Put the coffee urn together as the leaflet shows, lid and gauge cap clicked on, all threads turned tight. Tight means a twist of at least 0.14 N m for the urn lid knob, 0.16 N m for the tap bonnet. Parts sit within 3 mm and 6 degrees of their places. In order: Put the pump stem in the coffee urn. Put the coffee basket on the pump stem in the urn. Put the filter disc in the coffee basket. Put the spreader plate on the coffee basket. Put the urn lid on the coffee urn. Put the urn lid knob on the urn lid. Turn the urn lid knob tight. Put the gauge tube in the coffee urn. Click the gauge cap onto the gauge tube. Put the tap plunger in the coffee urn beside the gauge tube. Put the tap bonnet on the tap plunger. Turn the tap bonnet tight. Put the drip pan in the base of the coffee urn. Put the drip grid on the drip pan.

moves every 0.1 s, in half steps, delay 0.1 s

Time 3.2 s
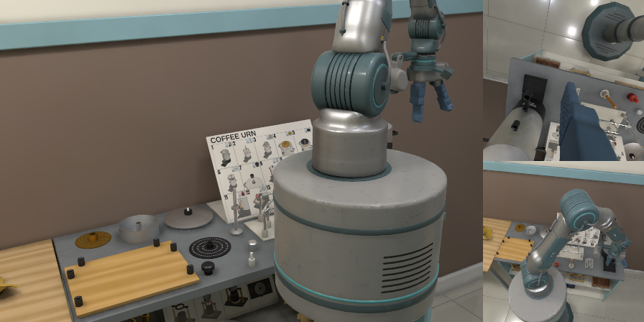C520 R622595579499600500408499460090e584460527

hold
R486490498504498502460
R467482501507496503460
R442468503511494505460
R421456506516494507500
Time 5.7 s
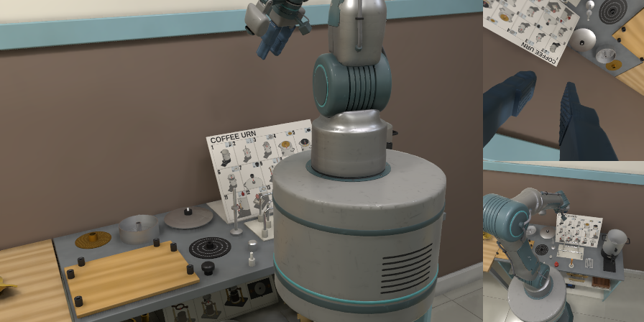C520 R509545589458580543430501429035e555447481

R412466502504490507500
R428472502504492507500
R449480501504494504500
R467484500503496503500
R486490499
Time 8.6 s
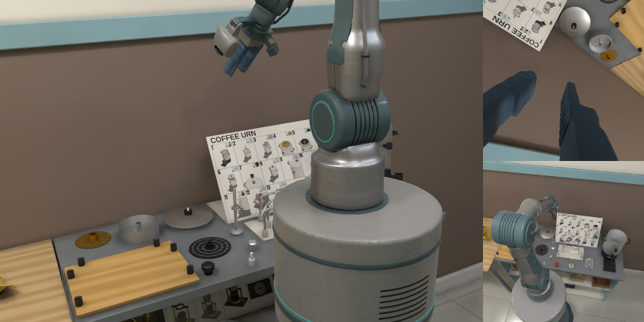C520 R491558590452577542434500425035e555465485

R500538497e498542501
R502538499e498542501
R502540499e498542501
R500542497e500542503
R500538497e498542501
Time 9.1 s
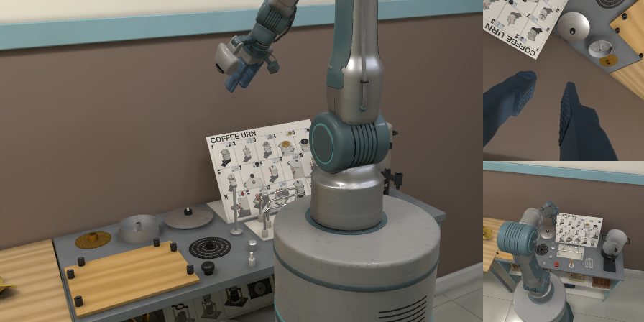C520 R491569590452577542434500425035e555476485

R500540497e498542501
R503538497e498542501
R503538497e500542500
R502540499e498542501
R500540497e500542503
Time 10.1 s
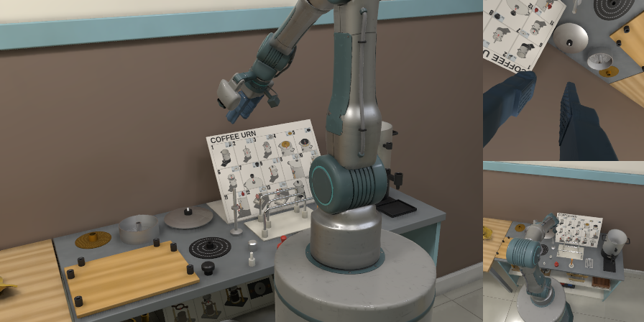C520 R491592590452577542434500425035e555499485

R500538497e500542500
R502540496e498542501
R502540496e498542501
R502540499e500542503
R502540499e500542503
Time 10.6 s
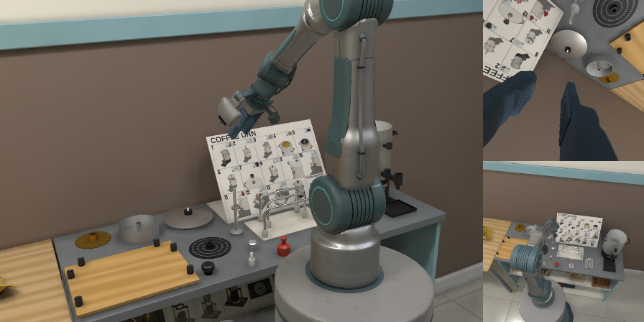C520 R491605589452577542434500425035e555512484

R502538499e498542501
R502538499e500542500
R500540497e498542501
R500540497e498542501
R502540499e500542503
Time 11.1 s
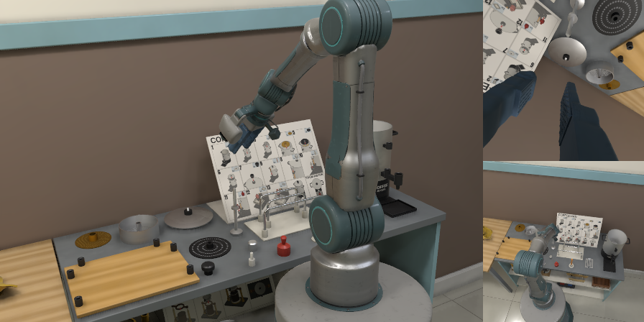C520 R491615590452577542434500425035e555522484

R502540499e498542501
R500538497e498542501
R500538497e500542500
R502540499e498542501
R502540499e498542501
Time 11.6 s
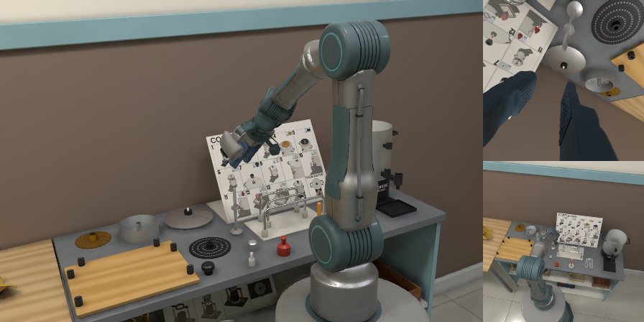C520 R491627590452577542434500425035e555535485

R502538499e500542500
R500532497e500542497
R500524497e502540496
R502518499e500528497
R502512499e500516500
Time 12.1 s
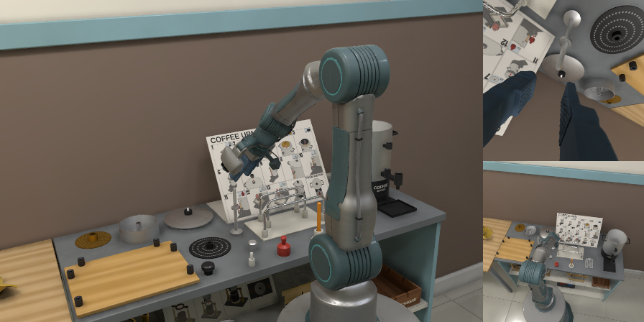C520 R491636590452577542434500425035e555544484

R502506499e500506503
hold
hold
R500512503
R498526507
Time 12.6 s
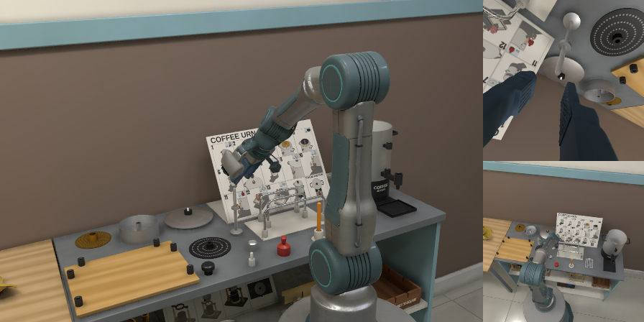C520 R491638590452577542434500425035e555546484

R496538511
R495542512498498501500
R489540515
R483534514
R484524512
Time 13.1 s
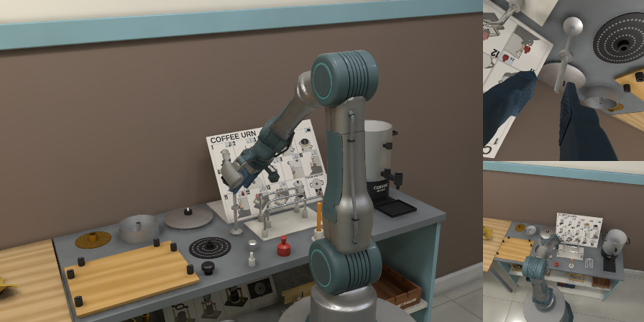C520 R489649594451577541435499424035e550547495

R488516508
R495506504
hold
hold
hold
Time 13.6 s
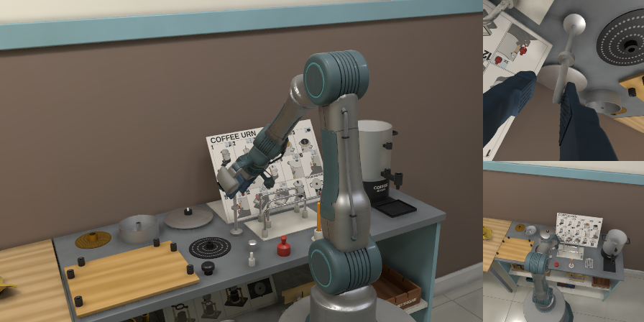C520 R487652596451577542435500424035e549547498

R502498499501500502464
R503498500
hold
R502498499
hold
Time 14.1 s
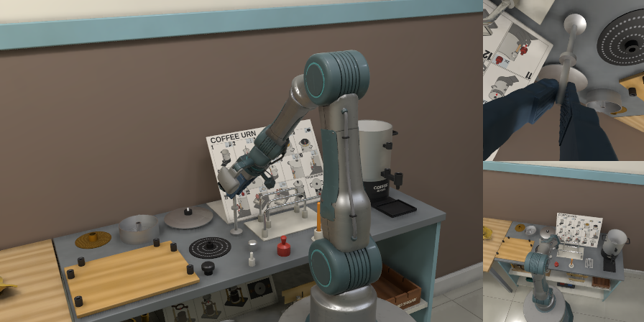C520 R487652596451576542435500424008e549547498

hold
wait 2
R502482499
R502462499
R503436497500502500500
R502414499
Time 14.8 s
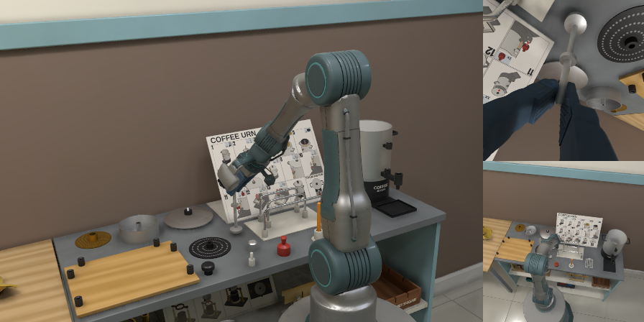C520 R487647596451576542435499424008e551547493

R502400499500504497500
R501394499
R501392499500504500500
R501392499501506501500
R503394500501506501500
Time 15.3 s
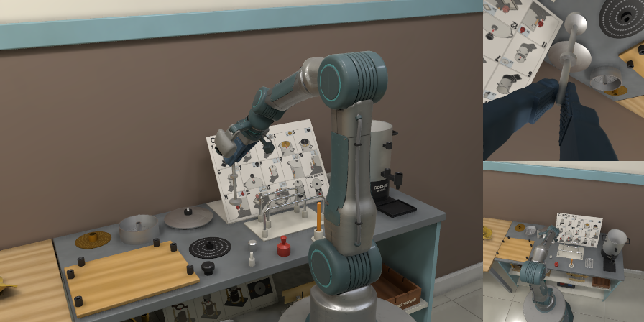C520 R487622596453577543432500426008e555546484

R506394503500506500500
R515396510500508500500
R528398517500510500500
R547408524501514501500
R560422532501518501500
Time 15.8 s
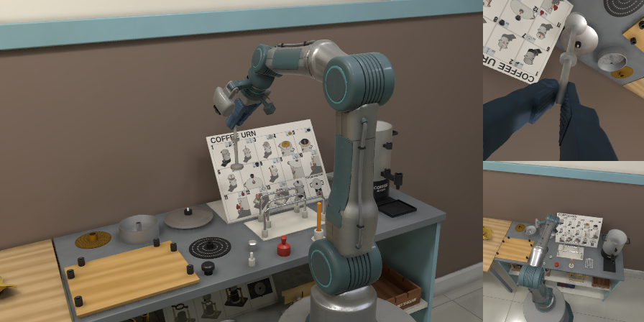C520 R492592598456577547427500432008e556547481

R573440541500520500500
R584456548500522500500
R591474552500524500500
R594486550501526498500
R595494552501524498500
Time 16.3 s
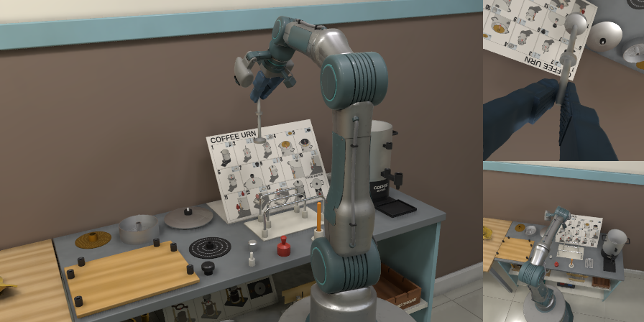C520 R514580611466577554415498448008e554546485

R594498553501524498500
R596500553500524500500
R595500552503524499500
R596500551503524499500
R595500550501524498500
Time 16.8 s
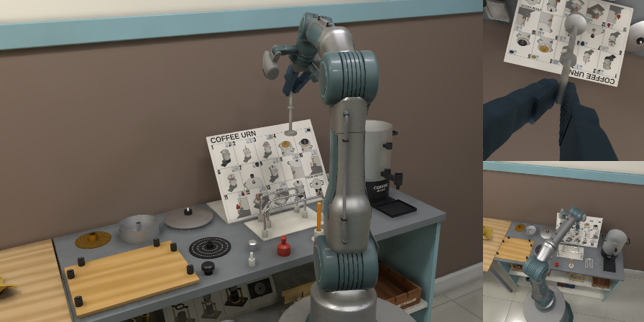C520 R537579624476577560406498465008e554547493

R595500552500524500500
R594500553502524500500
R594498550502526498500
R593498549500524498500
R593500551500524498500
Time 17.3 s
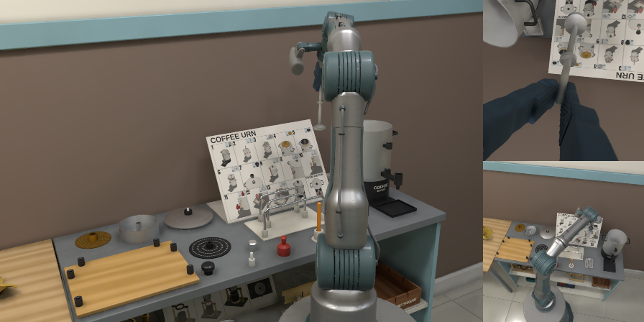C520 R565579640491577563401498489008e558549509

R595500553502524500500
R593498550502524500500
R593498548502524498500
R592498550502524498500
R592498548502524500500
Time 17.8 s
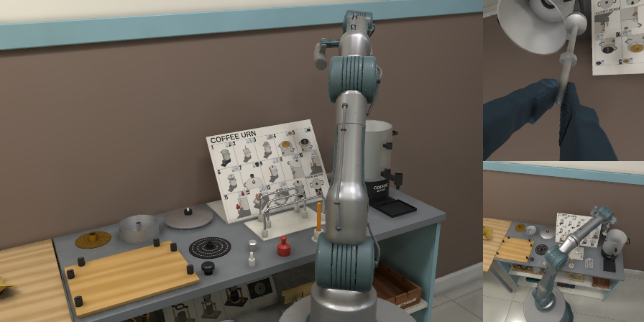C520 R588580653504577563400498509008e563554523

R586502545502522500500
R573510538502518500500
R547532523501512498500
R522558511501506498500
R504574501
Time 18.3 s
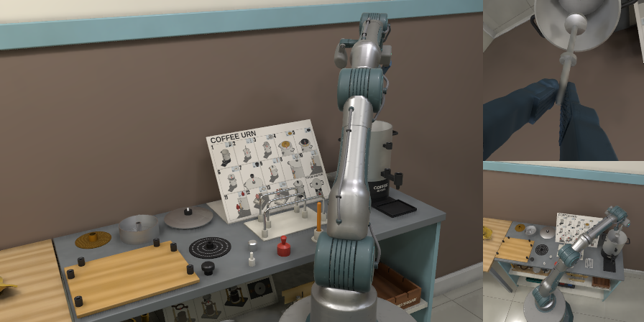C520 R609584665514577562403497526008e571563539

R497582497
R495586497
R497584497
R497576497
R496566495
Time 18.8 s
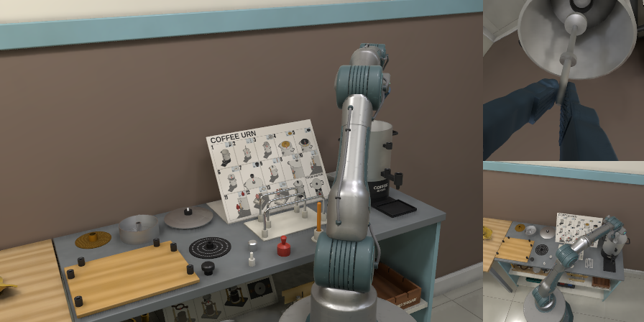C520 R610609666516577562404498527008e570560535

R496548495
R497528497
R499510496
R499502496
hold
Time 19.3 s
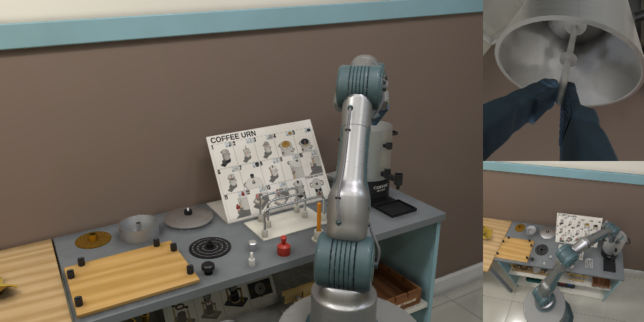C520 R610619665516577562404498527008e570560535

hold
hold
hold
R497494497
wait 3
R498508499
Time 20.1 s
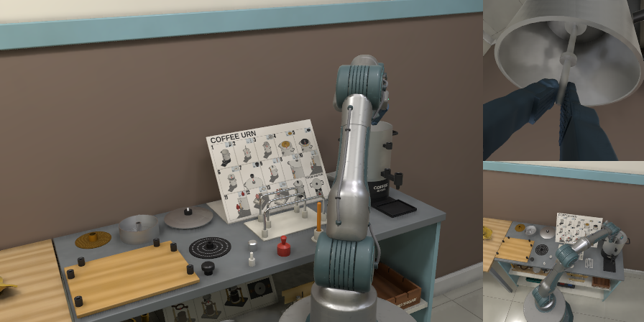C520 R609618665516577562404498527008e570560535

R498518499
R496524499
R495520497501500498500
R497516497
R499510496
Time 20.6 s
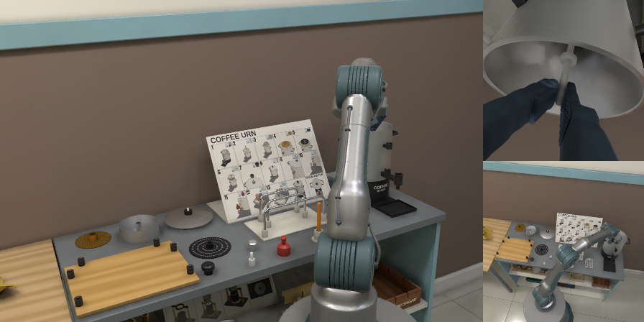C520 R609624666517577562404499527008e570561536

R499512496
R499512496
R499512498
R498510499
R498506499
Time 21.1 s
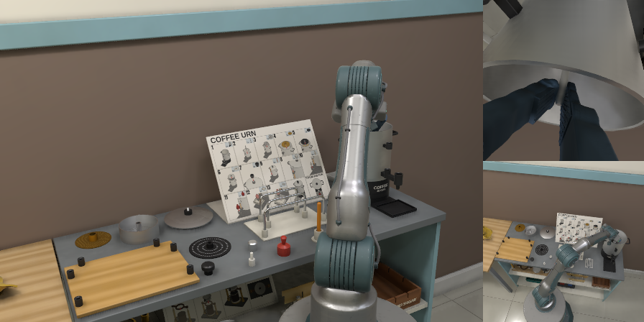C520 R609628666517577562404499527008e570561536

hold
hold
R499500498501500502516
hold
hold
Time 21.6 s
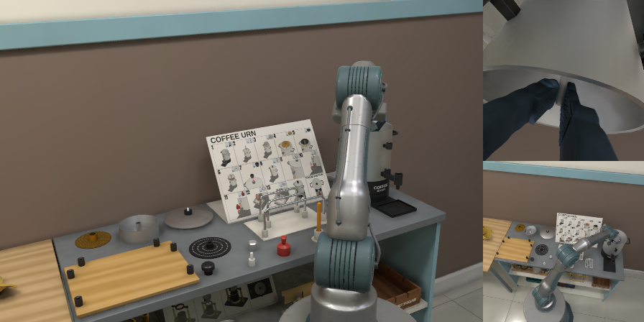C520 R609629666517577562404499527020e570561536

R499496496
R499492496
R497478497
R495462497
R495438497
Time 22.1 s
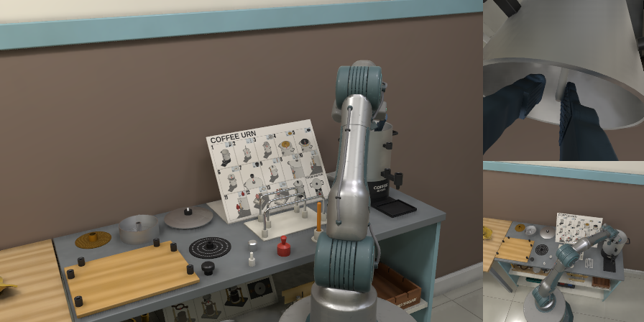C520 R608626666516577562404498527024e570561536

R493426496500498500500
R471440488500494500500
R443464477500490500500
R417478469498486499500
R402484463498484499500
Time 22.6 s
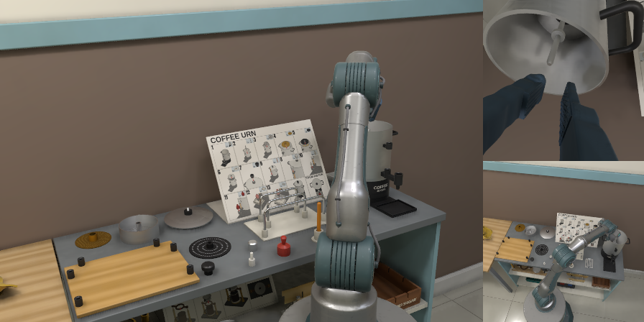C520 R597613662512577563402499520024e565557529

R395490461498482500500
R395490460498482500500
R395490461498482500500
R393490460498482502500
R395490460496480502500
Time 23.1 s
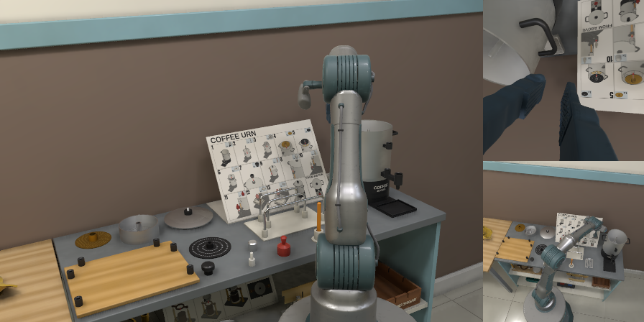C520 R572611653504578563400500506024e559552519

R394488461496480500500
R394490461498482500500
R393490461498482502500
R396490460498480502500
R395492460496480500500
